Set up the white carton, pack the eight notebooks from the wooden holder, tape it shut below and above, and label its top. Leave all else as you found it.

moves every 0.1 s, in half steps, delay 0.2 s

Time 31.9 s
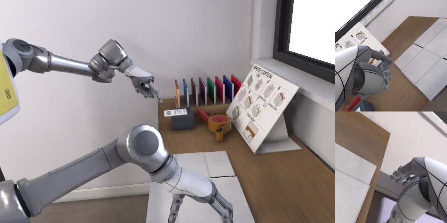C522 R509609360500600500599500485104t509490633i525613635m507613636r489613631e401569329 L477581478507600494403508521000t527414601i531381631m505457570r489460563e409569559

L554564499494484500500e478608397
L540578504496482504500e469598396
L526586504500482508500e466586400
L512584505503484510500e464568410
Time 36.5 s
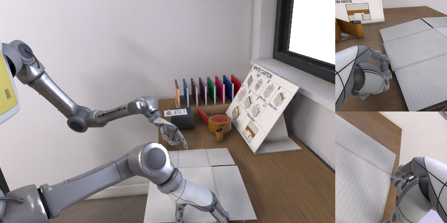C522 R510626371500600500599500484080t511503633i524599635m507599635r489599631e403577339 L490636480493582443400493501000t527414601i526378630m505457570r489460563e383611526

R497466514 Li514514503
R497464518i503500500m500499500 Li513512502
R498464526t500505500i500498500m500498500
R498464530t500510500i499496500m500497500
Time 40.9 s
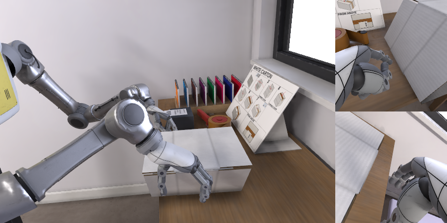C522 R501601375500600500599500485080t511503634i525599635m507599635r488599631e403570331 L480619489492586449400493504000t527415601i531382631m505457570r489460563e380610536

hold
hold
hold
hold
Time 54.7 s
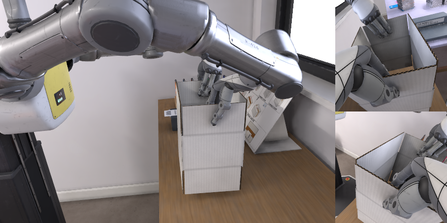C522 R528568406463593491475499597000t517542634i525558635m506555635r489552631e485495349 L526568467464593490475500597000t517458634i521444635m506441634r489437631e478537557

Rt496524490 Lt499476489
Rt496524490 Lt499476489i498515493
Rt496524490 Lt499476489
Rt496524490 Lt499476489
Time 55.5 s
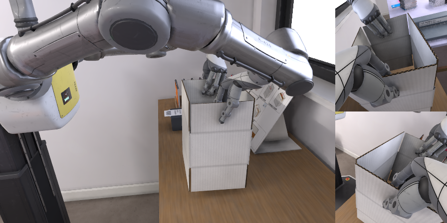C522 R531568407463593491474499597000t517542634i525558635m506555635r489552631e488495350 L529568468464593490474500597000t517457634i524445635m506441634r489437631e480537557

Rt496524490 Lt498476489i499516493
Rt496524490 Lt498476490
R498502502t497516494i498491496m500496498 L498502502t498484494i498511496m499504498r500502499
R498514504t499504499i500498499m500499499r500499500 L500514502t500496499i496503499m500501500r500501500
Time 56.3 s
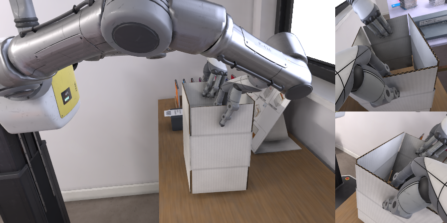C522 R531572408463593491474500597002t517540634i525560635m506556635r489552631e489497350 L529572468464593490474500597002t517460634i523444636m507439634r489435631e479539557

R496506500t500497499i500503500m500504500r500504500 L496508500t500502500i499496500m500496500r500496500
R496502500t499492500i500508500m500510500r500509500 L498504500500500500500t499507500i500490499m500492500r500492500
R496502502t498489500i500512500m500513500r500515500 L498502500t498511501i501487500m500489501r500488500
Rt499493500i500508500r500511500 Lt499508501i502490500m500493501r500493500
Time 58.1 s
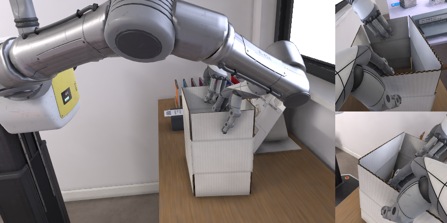C522 R531575408464593491475500597026t515529634i525571635m507572635r489572631e488497349 L529575468464593491475500597027t515471634i524428636m506428635r489428631e479540557

R486442497504522468500 L484442499504522470500
R488444499504522470500 L488444501504522470500
R490448499504522470500 L490448503504522470500
R493456488505518476500 L493458516503518476500
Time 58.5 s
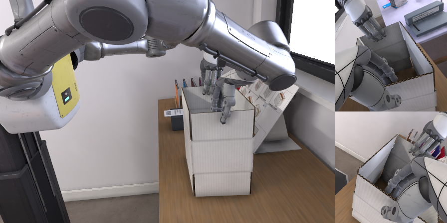C522 R530564408484599497490502599026t515529634i525571635m507572635r489572631e476486337 L528564468483599497489501599026t515471634i524428636m506428635r489428631e479534559

R492468472505512484500 L494470530501514484500
R493484456502506492500 L497486546502508492500
R497498448500502496500 L497500554e478496531
R497520458 L499520544500500500500
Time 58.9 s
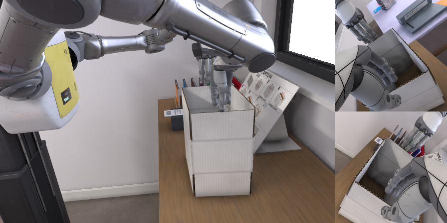C522 R529557404499600500501500600026t515529634i525571635m507572635r489572631e466483328 L527557473499600500502500600026t515471634i524428636m506428635r489428631e477530563

R497542480 L497540524
R498550502 L498550500
R499544520 L499544482500498500500
R498534534500498500500e530510524 L498532466
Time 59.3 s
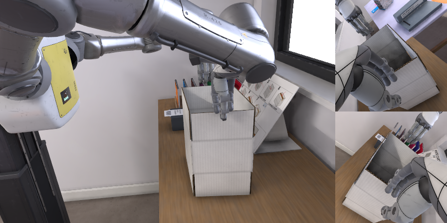C522 R529562397500600500502500600026t515529634i525571635m507572635r489572631e465486325 L527562480500600500502500600026t515471634i524428636m506428635r489428631e474534567

R497522546m500501501 L495522456500498500500
R497522548500498500500 L495522454500498500500
R497528546498496500500m500503502 L497530456
R498538536498496500500 L498540466500496500500m501497501
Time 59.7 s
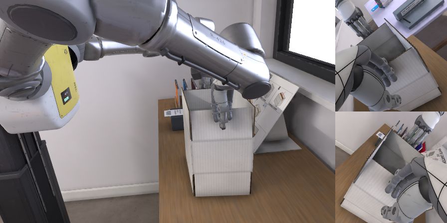C522 R530569405500600501501499600025t515529634i525571635m506569635r489572631e470488330 L527569471500600500500500600025t515471634i524428636m506430635r489428631e476538562

R497548524500496500500m500505502 L499546478
R497552512500496500500m500505501 L497552488502496498500m501495502
R496554504 L498556496m500495502e496526496
R496556502498496500500m500505502 L496558500502498500500i501497501e494526498
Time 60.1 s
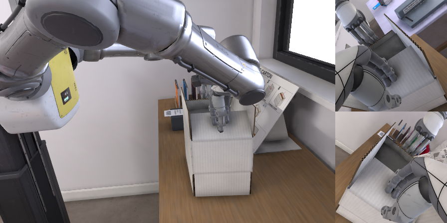C522 R530577410500600501498499600025t515529634i524571635m506570635r489572631e475492333 L527577466500600499498501600025t515471634i524429635m507429635r489428631e477543559

R498560498498496500500i501503502m500504502 L498566504502498502500e492534498
R502560496 L500560504i501496501e492534498
R500550496t500501500i500501500m500502501r500499500 L500552504e494526498
R498542496t500505499i499497498m500496499r500495500 L498544506i500501500
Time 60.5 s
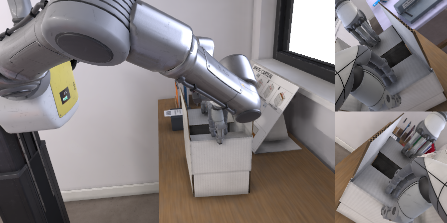C522 R529587410500600500496500600027t515529634i525572636m506573635r489572631e478499334 L527587466500600499496501600026t515471634i525428636m507428635r489428631e476548559

R496540496t500500501i500499499m500497499r500498500 L497542508i500501500
R498542496r500502500 L497542508m499503500
R498544496i500500501r500504500 L497544508
R498530496m500499500 L498532506m500503499
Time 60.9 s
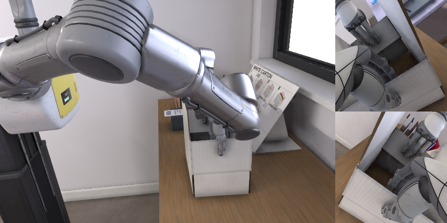C522 R529598410500600500496500600026t515530634i525572635m506572635r489570631e480504334 L527598466500600500497500600028t515471634i525427636m507425637r489428631e474553559

R498512498
Ri500498500 Lm500502499
Li500502499m500502499r500500501
Ri500497500r500499500 Li500501499
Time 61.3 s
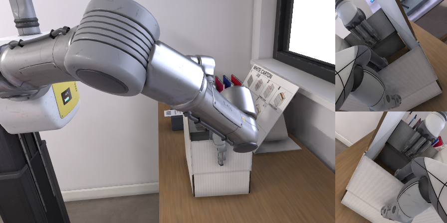C522 R530602409500600500496500600027t515529635i525573636m506572635r489573631e481506334 L527602467500600500497500600027t515471634i525428636m507427636r489428631e473555559

Rt500497500i500501500m501502500r500503500 L498500500t499504500i499497500m500498499r500496500
R498500502t499494499i500506499m501507499r500507500 L498498498t499507500i499492500m500493499r500493500
R498498506t499491500i500511499m500512500r500510500 L498496496t498510500i499488500m500489499r500490500
R497496508t498489500i500514499m500515500r500510500 L500496494t498510499i500485499m500486499r500489500
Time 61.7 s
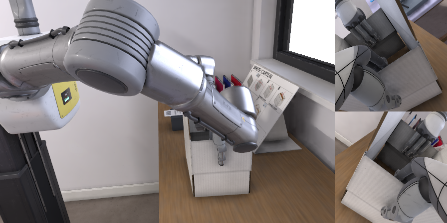C522 R530602409500600500496500600032t515527634i525575636m507575635r488576631e481506334 L527602467500600500496500600034t514474634i524424635m506424635r489424632e474555559

R497492510t498489500i500515499m500514500r500510500 L500494494t498511499i500486499m500484499r500492500
R499490510t498489499i500515498m500514499r500510500 L498492492t498511500i501491500m500484499r500489499
R499488510t499491499i500513499m499511499r500509500 L498488492m500493501r500489499
R497486510i500504500m499507499r500507500 L498486492m500501501r500491499
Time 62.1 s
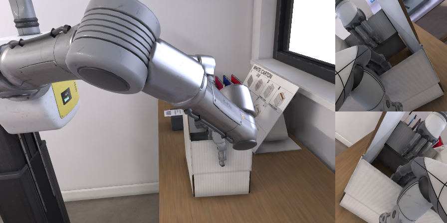C522 R529600411500600500496500600064t512513634i525594634m507594635r488589631e481506335 L527601465500600500496500600066t512488634i524407635m507404634r489410631e474554558

R497484510i500496501m500499500 L500482492r500497500
R497480512i500494501m500495501 L499478490i500502501m500503501r500502500
R497474514i500494501m500494501r500499500 L499474488m500502501r500503501
R497470514i500495501 L497470488m500503501
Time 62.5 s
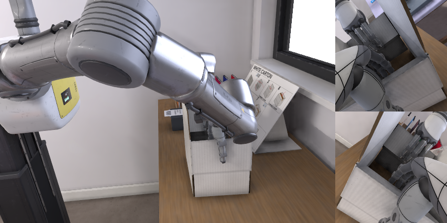C522 R529597413500600500496500600073t512508633i525597635m506597634r488596631e481503336 L528597463500600500496500600071t512492634i525405635m507404635r489403631e476553557

R497466512i500496501 L497464490i499502500r500501500
R497460508r500499500 L498460492i500501500m500502500r500501500
R498452504 L498454496
R498446500 L498448502m500501499
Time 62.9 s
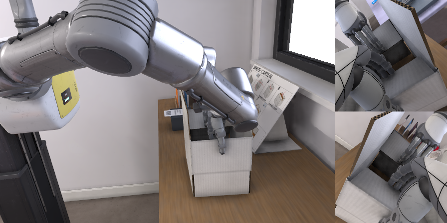C522 R529590416500600500496500600069t512508633i525593636m506594635r488595631e481499337 L528590460500600500496500600069t512492634i525407636m507406636r489405631e478549555

R498436496i500501500 L496436506i500499500
R498426496 L497426508m500499500
R498442498e490468503 L496442504
R496472500 L496472502
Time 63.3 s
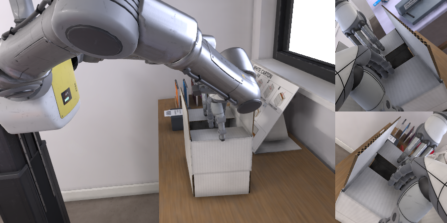C522 R529577415500600500496500600069t512508633i525593636m506594635r488594631e477492335 L528578461500600500496500600069t512492634i525406636m507407635r489406631e479543556

hold
hold
hold
hold
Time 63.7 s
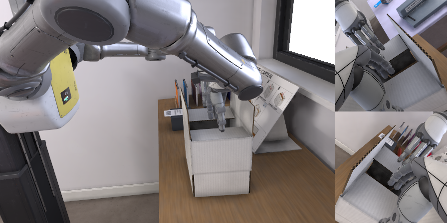C522 R529574415500600500496500600069t512508633i525593636m506594635r488594631e476489336 L528574461500600500496500600069t512492634i525406636m507406636r489406631e479541556

R518464507 L474464496
R541430513 L451432491
R551414521 L439418488
R555422521 L435428486e502458506
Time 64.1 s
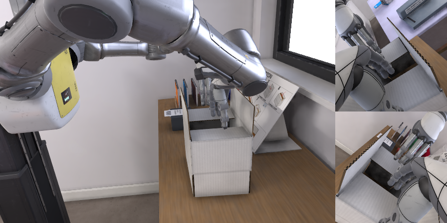C522 R534567416500600500496500600069t512508633i525593636m506594635r488594631e477487338 L523568460500600500496500600069t512492634i525406636m507406636r489406631e479537557

R566446526 L427450479e500470506
R578472531 L416474471e500486502
R586492537 L412492467
R584502537 L414504467
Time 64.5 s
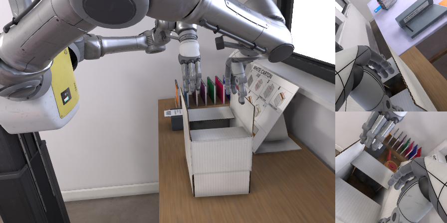C522 R550555422499600500496500600069t512508633i525593636m506594635r488594631e484486349 L505557455501600500496500600069t512492634i525406636m507406636r489406631e479531559

R558522532 L436522470
R528540524 L466538476
R497546516 L497544482
R475540510 L521540489
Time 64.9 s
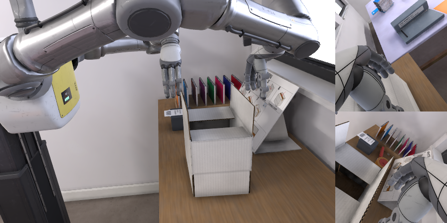C522 R561561428499600500496500600069t512508633i525593636m506594635r488594631e492493361 L495562449500600500496500600069t512492634i525406636m507406636r489406631e480534557

R456528505 L538528496
R446516499 L548516501
R442516498 L550518503
R446526497e489496477 L550526503
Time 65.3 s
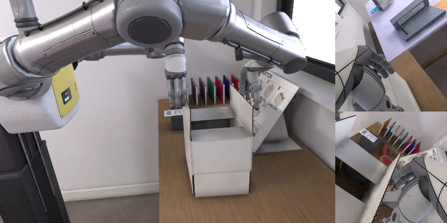C522 R554566429500600500496500600069t512508633i524593636m506594635r488594631e490493356 L502568448500600500497500600069t512492634i525406636m507406636r490406631e481538555

R452540499i502501499e493506482 L546540503
R460552498e499518488 L538550506
R472560498i503502500e506528494 L528558504r497499501
R482560499 L518558503r497500501
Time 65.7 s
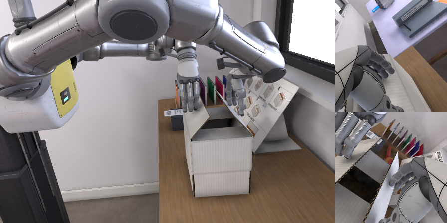C522 R545573429501600501497499600070t512508633i523593635m506594635r488594631e488493351 L511574448500600499497501600069t512492634i525406636m507406636r490406631e481542553

R490542501i502500501 L506540502r497500501
R494520500 Lr499500500
Lr501500500
hold
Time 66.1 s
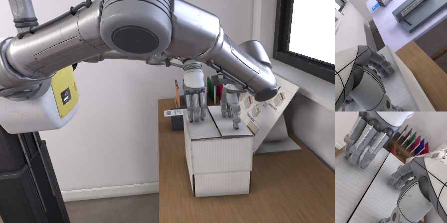C522 R542580428500600501496499600070t512508633i525594635m506594635r488594631e488496350 L514581448500600499497501600069t512492634i525406636m507407635r487406632e480545552

R500498500t500499500i501502500m500501500r500501500 L494504502m500502501r501501500
R512468501t500498500i501503500m500503500r500502500 L474480502t501496500i500504500m500505500r501505500
R524434503i500503500 L452452501
R524414506i499502500 L442440508m500505500r500505500
